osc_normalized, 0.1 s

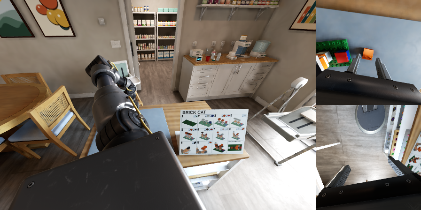R 364 -129 369, 0 0 -100, 0 100 0, 110. L 145 763 54, 0 -1 -100, 93 -36 0, 44. Base. Head 67 39. Camera 83 80 691, 30 72 -63, 92 -39 0

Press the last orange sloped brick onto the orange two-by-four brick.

[0.000, 0.000, 0.000, 0.000, 0.000, 0.000, -1.00, 0.000, 0.000, 0.000, 0.000, 0.000, 0.000, 0.21, 0.000, 0.000, 0.000, 0.000, 0.000]
